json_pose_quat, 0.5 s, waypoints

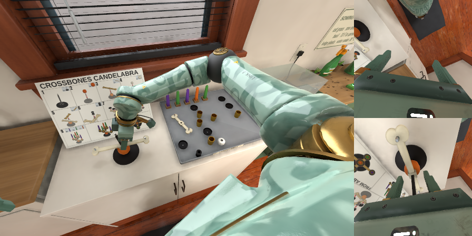R 511 -45 102, 13 32 -94, -92 39 0, 54. L 352 240 262, 0 0 -100, -45 89 0, 110. Base. Head -37 48. Camera 154 -46 552, 54 -40 -74, -60 -80 0
{"right": {"position": [0.511, -0.045, 0.102], "rotation": [0.146, -0.542, 0.822, 0.097], "gripper": 0.054}, "left": {"position": [0.352, 0.240, 0.262], "rotation": [0.001, 0.231, -0.973, 0.001], "gripper": 0.110}, "base": [0.000, 0.000, 0.000], "head": [-0.639, 0.833]}

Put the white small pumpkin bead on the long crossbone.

{"right": {"position": [0.431, -0.182, 0.127], "rotation": [0.102, -0.389, 0.915, 0.046]}, "left": {"position": [0.352, 0.240, 0.263]}, "head": [-0.638, 0.834]}
